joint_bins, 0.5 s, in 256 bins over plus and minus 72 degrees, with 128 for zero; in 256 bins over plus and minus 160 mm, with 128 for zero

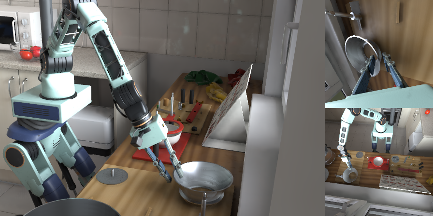R joints 43 44 5 92 40 30 8, 586 -323 84, 49 8 -87, -85 -14 -50, 29. Torso joints 344. Base. Camera 786 -1311 663, -22 91 -34, 97 25 3

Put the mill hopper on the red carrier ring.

127 130 128 126 128 127 128 53 128 128 128 128
